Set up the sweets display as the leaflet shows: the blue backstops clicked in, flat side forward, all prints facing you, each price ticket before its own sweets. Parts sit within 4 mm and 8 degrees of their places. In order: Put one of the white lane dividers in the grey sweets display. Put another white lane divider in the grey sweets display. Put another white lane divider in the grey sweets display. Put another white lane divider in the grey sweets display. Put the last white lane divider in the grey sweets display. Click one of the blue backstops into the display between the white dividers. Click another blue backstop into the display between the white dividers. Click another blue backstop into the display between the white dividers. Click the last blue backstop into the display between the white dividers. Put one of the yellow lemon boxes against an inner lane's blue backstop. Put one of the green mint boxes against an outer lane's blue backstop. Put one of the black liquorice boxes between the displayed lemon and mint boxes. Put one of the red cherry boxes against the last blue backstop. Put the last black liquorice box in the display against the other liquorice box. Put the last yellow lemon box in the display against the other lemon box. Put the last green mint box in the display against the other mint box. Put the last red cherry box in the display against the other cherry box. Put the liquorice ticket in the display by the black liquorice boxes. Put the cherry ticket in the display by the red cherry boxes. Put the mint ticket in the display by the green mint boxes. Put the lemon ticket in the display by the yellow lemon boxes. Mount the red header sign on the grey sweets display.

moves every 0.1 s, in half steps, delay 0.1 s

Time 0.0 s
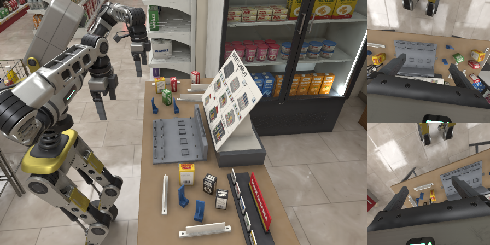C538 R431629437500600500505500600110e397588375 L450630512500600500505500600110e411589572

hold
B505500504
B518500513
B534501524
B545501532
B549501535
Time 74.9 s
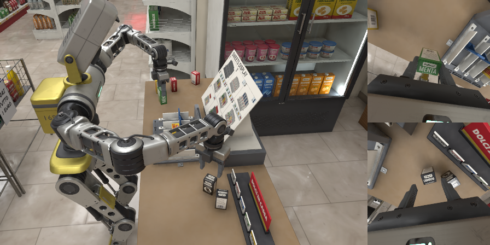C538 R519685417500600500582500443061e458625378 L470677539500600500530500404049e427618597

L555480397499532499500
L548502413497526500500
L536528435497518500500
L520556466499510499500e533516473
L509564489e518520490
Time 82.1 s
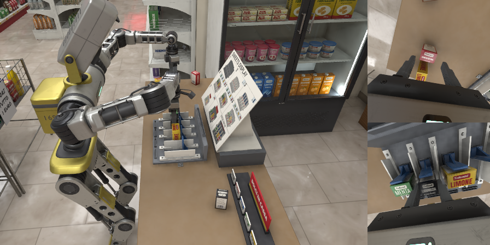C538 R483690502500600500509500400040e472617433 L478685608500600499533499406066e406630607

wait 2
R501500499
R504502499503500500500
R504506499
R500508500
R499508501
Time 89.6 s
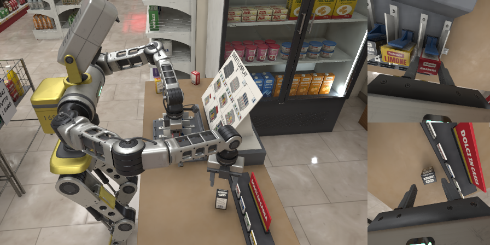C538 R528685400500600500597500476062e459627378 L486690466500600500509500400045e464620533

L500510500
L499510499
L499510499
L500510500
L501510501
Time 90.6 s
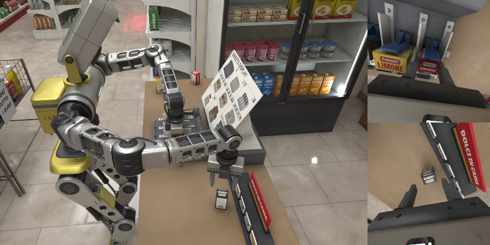C538 R528685400500600500597500476062e459627378 L486695466500600500509500400045e464623533

L500504500500500500510
L500504500500500500508
hold
hold
L500498500
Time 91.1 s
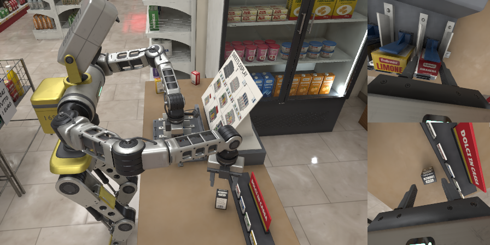C538 R528685400500600500597500476062e459627378 L486696466500600500509500400053e464623533

R500512500500496500500 L500486500
R503526500500490500500 L500470500
R501546499500490500500 L500446500e491464502
R500560500500492500500 L500424503500502500500
R500552500 L496424522500508500500
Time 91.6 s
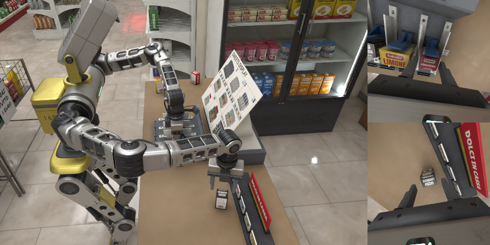C538 R528694400500600500599500483062e460631378 L486684466500600500508500400053e463616533

R501532501 L490442549500514500525
R501514501 L485464581500522500500
R500506500500500500472 L479480605500528500500
L476494616500532500500
L474504620501534501500
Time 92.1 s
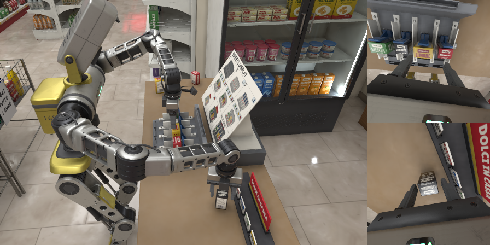C538 R528699400500600500599500483041e460633379 L483675486501600499490499401078e457612557

L475508622501534501500
L477508621501534501500
L476508619501534501500
R500498500 L474510620501532501500e426518591
R500486500 L476510619501532501500
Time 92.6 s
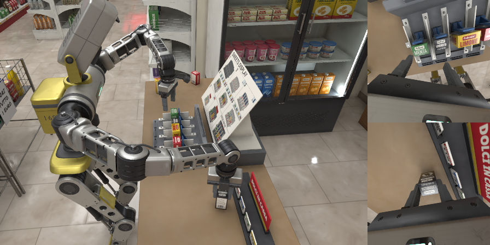C538 R528699400500600500599500483040e460633379 L476677519500600499458499409078e440617586

R500470500 L476508619500534500500
R499444501e492470497 L474508620500534500500
R497420503 L474508620503532500500
R488418519500490500500 L476506619503532500500
R477432543500476500500 L477506618501534501500
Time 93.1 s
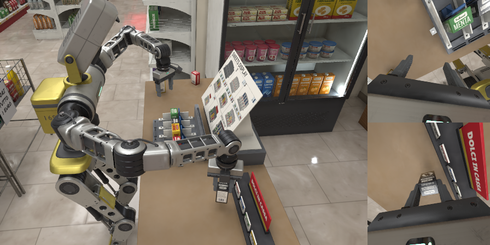C538 R527685401500600500599500484040e459625378 L469679552500600499432500426078e414626604

R464450570500462500500 L478508619501534501500
R450464594500452500500 L477508621500534500500
R442476603499448501500 L476508619500534500500
R441484605500446503500e509482519 L476508616503532500500
R442490606501444501500e514484525 L481506604503528500500
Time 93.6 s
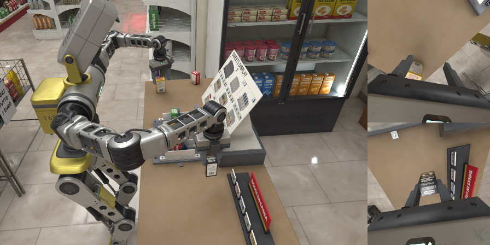C538 R515674424500600499597500525040e459620380 L462681585500600499413499452078e393635609

R442490609501444501500e518486532 L484504587500524500500
R441488607501444501500e522488539 L488502562500518500500
R441488607500444500500e524486548 L494502538503510500500
R442490606500444500500e526488555 L498500518503506500500
R442490606501444501500e525486564
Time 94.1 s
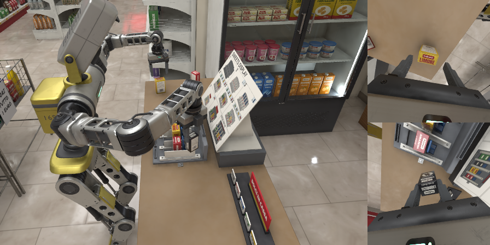C538 R497671456501600499566500576040e465616392 L458682603500600500405500468078e387637609

R442488606501446501500
R442488606500446500500 L501500499
R442492606500444500500
R442494606501444501500
R444504599501448501500
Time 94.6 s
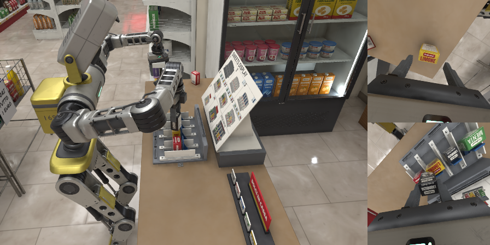C538 R483668483500600499523501597040e471614415 L459682603500600500405500468078e387637609

R449518589500454500500
R464540565500466500500e504514561
R481562536503482500500
R494574514503494500500
R499578501
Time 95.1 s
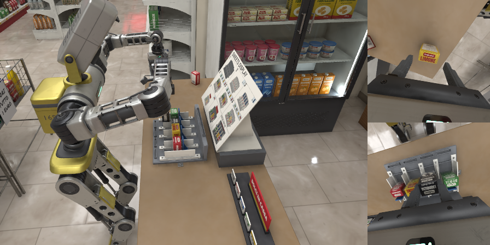C538 R473679501500600500491500600040e473620429 L459682603500600500405500468078e387637609

R501560499500500500500
R501538499
R500518500
hold
hold
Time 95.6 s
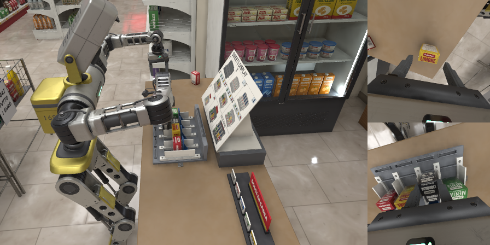C538 R473690501500600500491500600040e474625430 L459682603500600500405500468078e387637609

hold
R504500499
R510502499
R510504499
R504508499
R500510500
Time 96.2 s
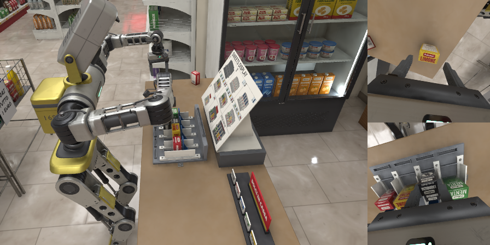C538 R474691501500600500491500600040e474625430 L459682603500600500405500468078e387637609

R499510501
R500508500
R500508500
R500510500
R499510501
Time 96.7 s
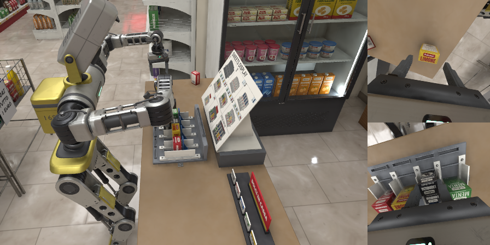C538 R474694501500600500491500600040e474627430 L459682603500600500405500468078e387637609

R499508501
R499508499
R499508499
hold
hold
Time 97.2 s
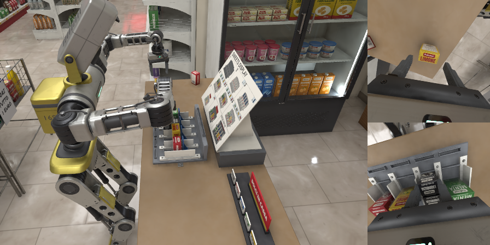C538 R474696501500600500491500600040e474627430 L459682603500600500405500468078e387637609

R500500500
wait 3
R500500500500500500510
R500500500500500500508
hold
hold
R500494500 L500506500
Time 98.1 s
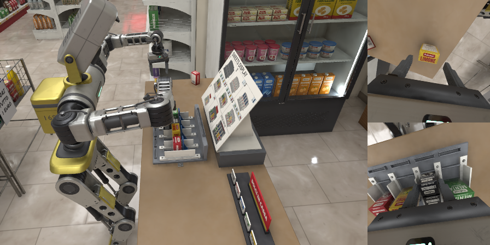C538 R474696501500600500491500600048e474627430 L459682603500600500405500468078e387637609

R500478500 L500518500
R500460494 L499534501
R502442479 L499552501
R504438451500504500500 L499556501
R507450413500506500500 L500540500
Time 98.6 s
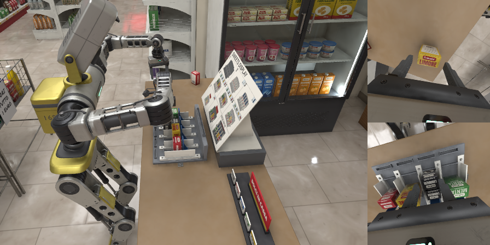C538 R474685497500600500491500600048e474621424 L458691604500600500405500468078e387638608

R512470384500508500500 L500522500
R514484372500508500500 L500510497
R514492369499508501500e464498376 L500504500500500500473
R511496369499508501500e451502377 L500500500
R511498369499508501500e441510384
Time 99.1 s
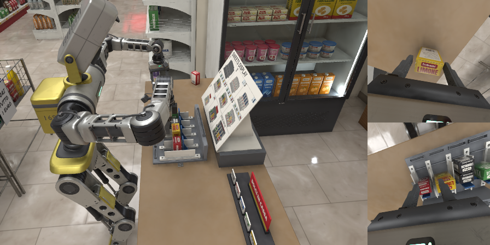C538 R477679465500600500499500600048e465620390 L458696604500600500405500468057e387638608

R512498368499508501500e432516392
R514498369499508501500e424518401
R514498369497508500500
R512498368497508500500 L500494500
R512496368499508501500 L499478496500498500500
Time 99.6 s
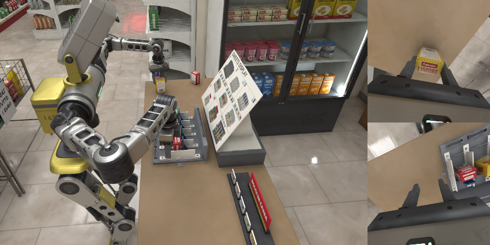C538 R481678429500600500506500600048e444626363 L458696604500600500405500468057e387638608

R513496375500508500500 L495460480500494500500
R511498390499508499500 L491448449500484500500
R509500411497506500500 L487444417500474500500
R506500441 L484456393500468500500
R505500466499502501500 L483468380500464500500
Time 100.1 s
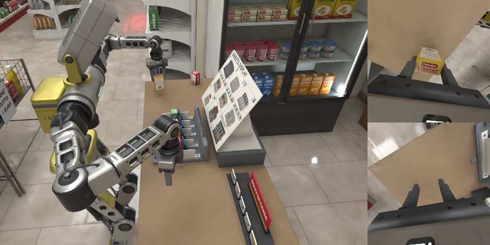C538 R483677400500600500513500599048e427631354 L456684590500600500411500454057e387637609

L489474375499460501500
R502500496 L498476375499460501500
L508476374499460501500e590458489
L515476373497460500500e603446477
L522476375499460499500
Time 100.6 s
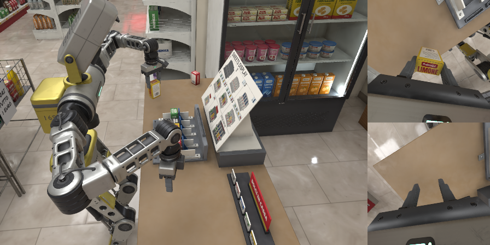C538 R484677397500600500514500599048e427631354 L456676552500600500437500422057e408628606

L526476377499460501500
L530476376499460501500
L535476374499462499500
L536478376499462499500e598452409
L536478376497460500500e584452400
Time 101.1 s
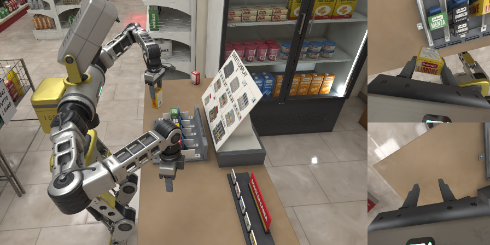C538 R484677397500600500514500599048e427631354 L463670522500600501466501406057e439614586

L537478377497460500500e572458395
L537484380499462499500
L536496384499464499500
L529514401499468499500
L519542434499478499500
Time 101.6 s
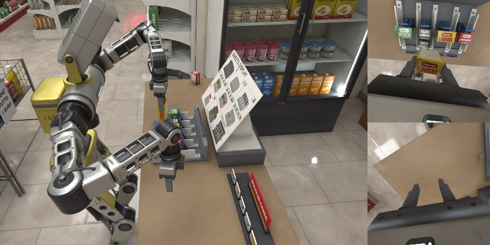C538 R484677397500600500514500599048e427631354 L472667490500600500501500400057e455607557

L512564465497488500500
L506578486
L504576496
L501554499
L500530500
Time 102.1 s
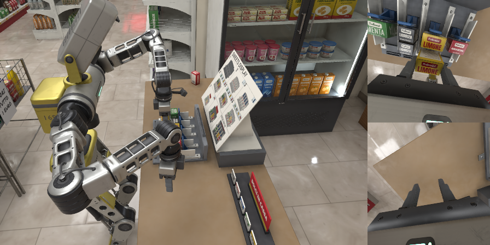C538 R484677397500600500514500599048e427631354 L474684483500600499509500400057e460615553

L500512500
hold
hold
L501500501
L506500500
L510502502
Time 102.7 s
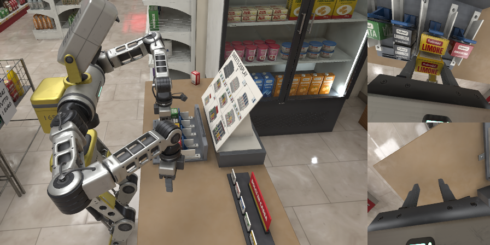C538 R484677397500600500514500599048e427631354 L475687483500600499509499400057e460616553

L507506502
L503508500
L501508499
L500510500
L500510500
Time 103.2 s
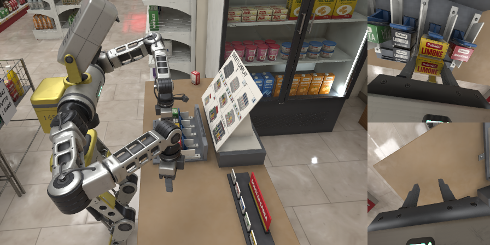C538 R484677397500600500514500599048e427631354 L476689484500600499509499400057e461617552

L500508500
L499508499
L499510499
L497510500
L499510501
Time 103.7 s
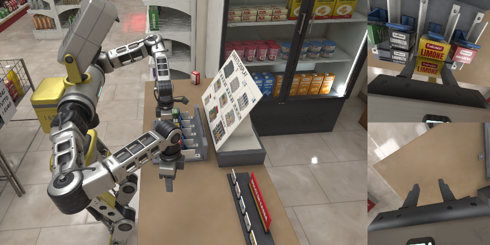C538 R484677397500600500514500599048e427631354 L475692483500600499509499400057e461619552

hold
hold
L500500500
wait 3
R500500500500500500476 L500500500500500500510
L500500500500500500508
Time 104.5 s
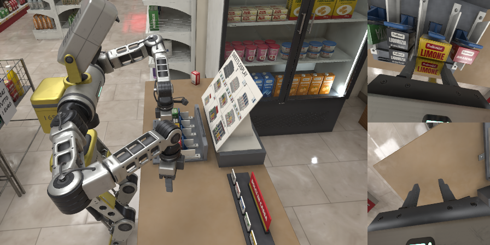C538 R484677397500600500514500599048e427631354 L475692483500600499509499400062e461619552

hold
hold
hold
R507498505500506500500 L500492500
R516494512500518500500 L501478501
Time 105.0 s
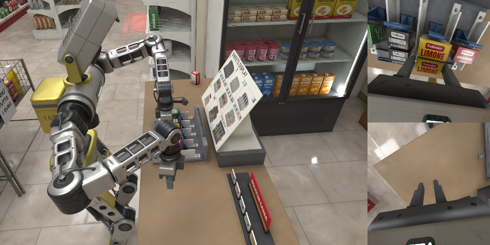C538 R484677397500600500515500599024e427631354 L475692483500600499509499400065e461619552

R535486527500538500500 L501452501
R557480543500560500500 L500426500
R575474553501576499500 L498424518
R583470559500586497500 L492440548
R585468564499588499500e580468568 L486460580
